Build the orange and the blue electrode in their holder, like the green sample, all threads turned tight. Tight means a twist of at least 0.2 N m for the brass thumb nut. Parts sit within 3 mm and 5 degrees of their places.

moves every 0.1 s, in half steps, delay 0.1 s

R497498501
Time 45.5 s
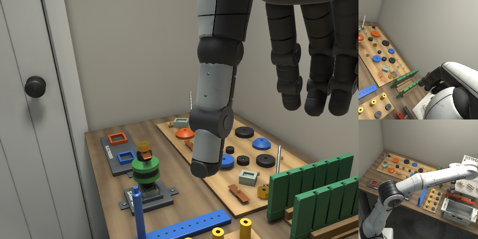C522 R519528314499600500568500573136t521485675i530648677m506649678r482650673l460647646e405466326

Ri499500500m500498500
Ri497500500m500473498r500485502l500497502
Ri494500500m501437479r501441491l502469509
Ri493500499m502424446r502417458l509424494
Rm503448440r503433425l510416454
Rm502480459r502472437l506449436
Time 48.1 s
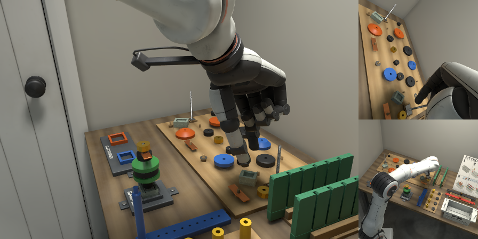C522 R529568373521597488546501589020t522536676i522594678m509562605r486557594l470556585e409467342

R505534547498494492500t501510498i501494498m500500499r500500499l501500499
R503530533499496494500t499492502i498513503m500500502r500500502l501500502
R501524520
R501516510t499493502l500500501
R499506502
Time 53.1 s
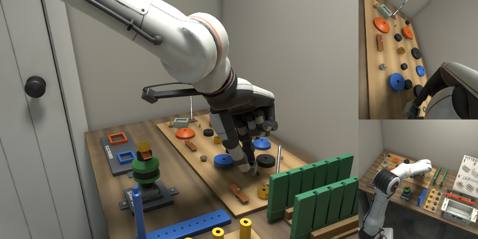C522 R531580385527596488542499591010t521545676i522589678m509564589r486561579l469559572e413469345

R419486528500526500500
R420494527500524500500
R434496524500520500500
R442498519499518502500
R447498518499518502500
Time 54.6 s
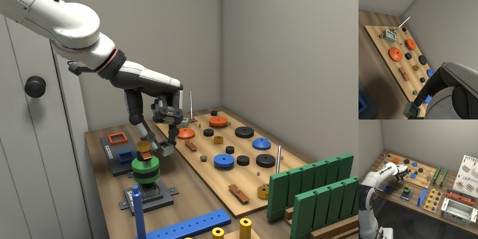C522 R486575400518596477580500560010t520544676i522588678m509564589r486561579l469559572e377460341

R429496525500524500500
R437498523501522503500
R447502518501518503500
R458506513501512503500
R473510509498506503500
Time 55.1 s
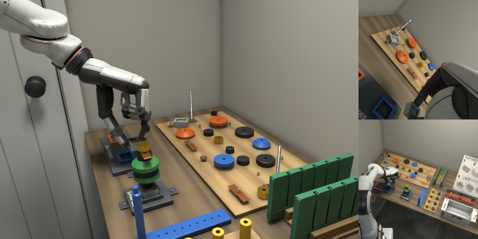C522 R468575406514595474590498543010t520544676i522588678m509564589r486561579l469559572e372460336

R485514505498502503500
R494510501
hold
hold
hold
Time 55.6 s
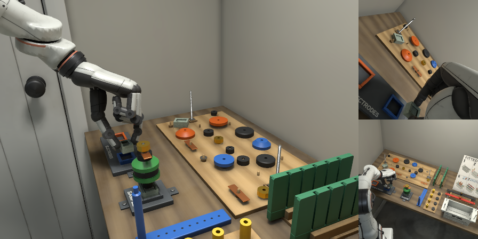C522 R464577407513595473592499540010t520544676i522588678m509564589r486561579l469559572e373460337

hold
R501500498
R501502498
hold
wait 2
R497506515492504505500
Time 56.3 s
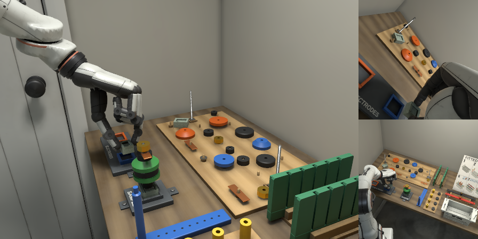C522 R464578407512595473592500540010t520544676i522588678m509564589r486561579l469559572e373460337

R496514531482508510500
R495518537478508512500
R494518532480506508500
R497516519487504506500
R499512509495502504500
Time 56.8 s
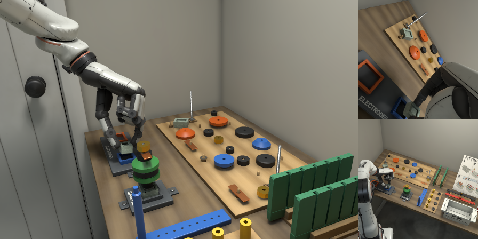C522 R462581413504591459593511534010t520544676i522588678m509564589r486561579l469559572e382461350

R499506502
hold
hold
hold
R499500497
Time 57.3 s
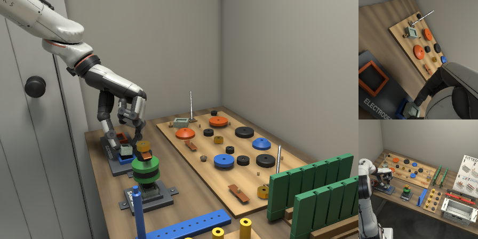C522 R462583414502590457593513533010t520544676i522588678m509564589r486561579l469559572e384462354

R499504497
R499506497
R500504500
Rt502510498i501492498
R502498501504500498500
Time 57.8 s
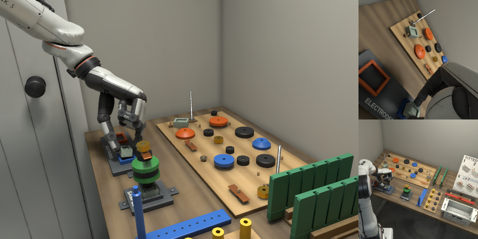C522 R462584414502590457593513533010t520544676i522588678m509564589r486561579l469559572e384462354

R500500500509500494500
R497502493515500491500
R493504488521500490500
R494506487521500490500
R495510490515500491500
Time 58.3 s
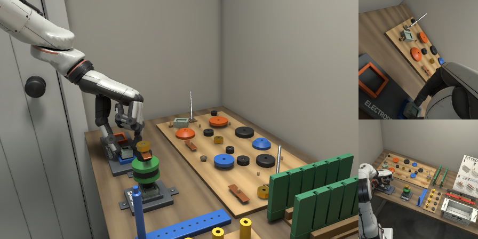C522 R462585414509595469594503534010t520545676i522589678m509564589r486561579l469559572e381461349

R498510496508500495500
R498508499
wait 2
Rt502508498i501492498
Rt500503499i500497499
Rt500499500i500501500
Rt500499500i500501500
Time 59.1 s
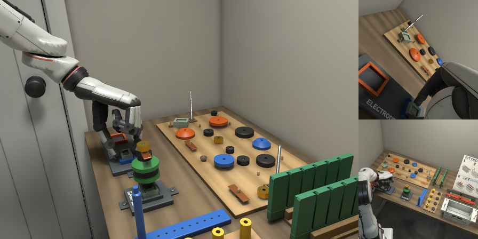C522 R461587413511596474594498534012t520544676i522590678m509564589r486561579l469559572e380460346

Rt500498500i500501500
Rt500498500i500502500
R501500498t500497500i500503500
hold
Ri500502500
Rt501499500i500500499m500499502r500499501l500499501
Ri500499500m500499508r500498506l501498505
R499494497t501499500m500497510r500498505l502496506
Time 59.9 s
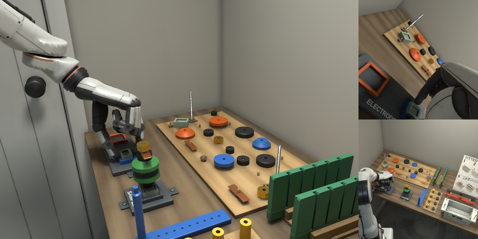C522 R462587413511596473594498534017t520540676i522594678m509564589r486560579l469559572e380460347

R499490497m499499509r500498509l501498507
R500490500m499501505
Ri499500500m500502505r500499506l501499503
Rm500500503l501500502
R499500497m500500503r500500503l501500503
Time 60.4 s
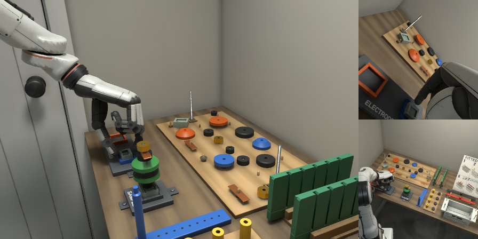C522 R462585413511596474594498534017t521539676i522594678m509562602r486557590l470555581e379460346

Rm500500502
Rm500500502l500500502
Rt501499500i500501500
Rt500490502i499512502
Rt500472504i499531503
Rt500456501i500543500
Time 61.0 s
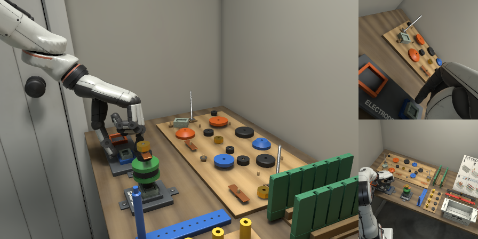C522 R462585413511596474594498534028t521533678i521602680m509562605r486557593l470555584e379460346

Rt501458496i501539495
hold
hold
hold
hold
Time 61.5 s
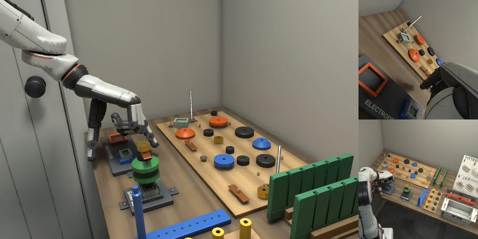C522 R462585413511596474594498534097t522485675i522644678m509562605r486557593l470555584e379460346

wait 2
R510488511502494501500t500509501i500497500
R519478522502486504500t500515501i500491500
R529476536504478505500t500515501i500491500
R535478545506470506500t500513500i500493499
R540480548505466508500t500513500i500492499
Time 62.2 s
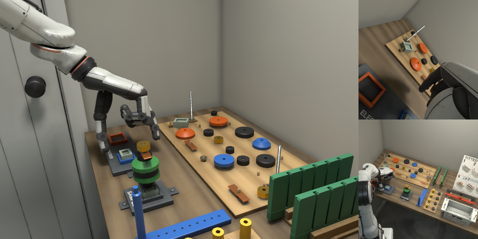C522 R466582420511597477589501546075t522501677i522633679m509562605r486557593l470555584e380460346

R542480549507466507500t500513500i500490500
R540480545507468507500t500512500i500489500
R538480541506470506500t500510498i500488500
R536482540507470504500t500509493i500489496
R533486538508472505500t500509486i500488488
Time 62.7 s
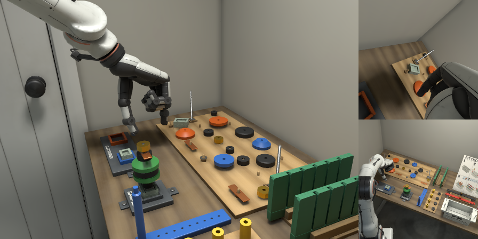C522 R477577433510598483571505570047t522520675i522616678m509562605r486557593l470555584e386462351

R533486538508474505500t500507487i502488479
R534484539506472506500i502490484
R535482542506470506500t502506491i502491492
R537482546507468507500t502511493i501490499
R539482550509466508500t501511495i501489500
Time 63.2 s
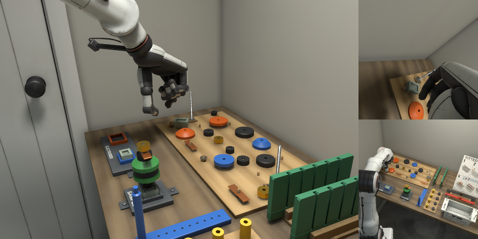C522 R486573445508599490549505587025t524532657i524596657m509562605r486557593l470555584e396464357

R541482551508466510500i500495500
R539482550508466510500t500504500i500496500
R541482551509466508500t500501500
R541482551507466507500t500501500
R540482548506466509500t500503500
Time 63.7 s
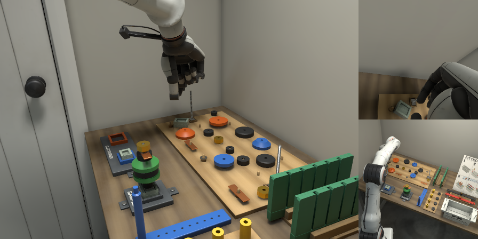C522 R497569459502600497518503598011t524542655i525588657m509562605r486557593l470555584e413474367

R539484547506466509500t500505500
R535486545506470509500t501505498i501494497m500500499r500500499l501501499
R531490540507474507500t500501500i500499500m499500500r500500501l501500500
R524498530506482506500t501503499i501496498m500500499r500500499l500500499
R514508519t500500501i500502501m500500501r500500501l500500501
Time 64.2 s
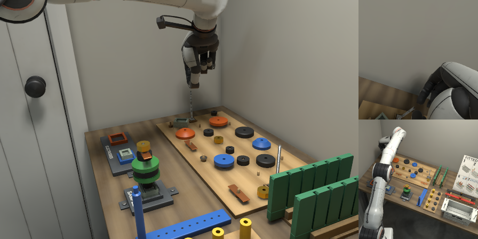C522 R507565472496600501489498599005t524547654i525585656m509562605r486557594l470555584e432494379

R505508510
hold
R498498499t500499500
hold
hold
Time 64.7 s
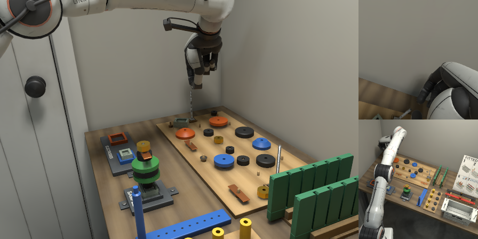C522 R508567474494600502488498599005t524547654i526586657m509562605r486557594l470556585e436500381

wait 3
R498496499
hold
hold
R497500498
R492514495
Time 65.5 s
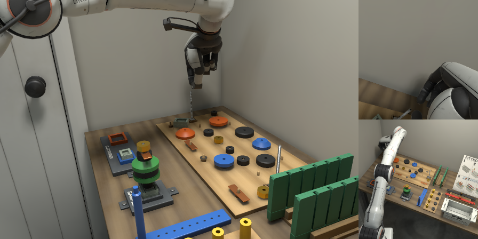C522 R508567474494600502488498599006t524547654i526586657m509562605r486557594l470556585e436500381

R486530493
R487548494
R493558496
R498562499498500499500
R499556497
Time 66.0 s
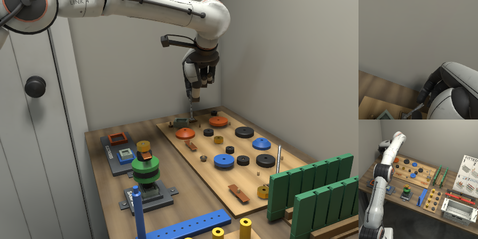C522 R506578473494600501488498599006t524547654i526586657m509562606r486557594l470556585e435498381

R498548499
R499538497
R498528499501498498500
R498518499
R499510497
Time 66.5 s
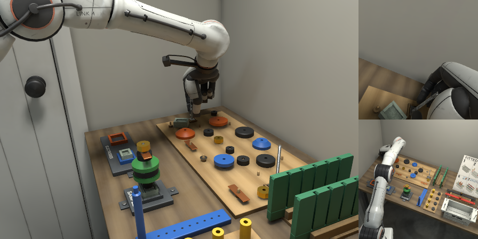C522 R506590473495600501487498599006t524547654i526586657m509562606r486557594l470556585e436501382

R499502497
hold
hold
R499498502t500503500i500497500
R499498504t500505500i500495500
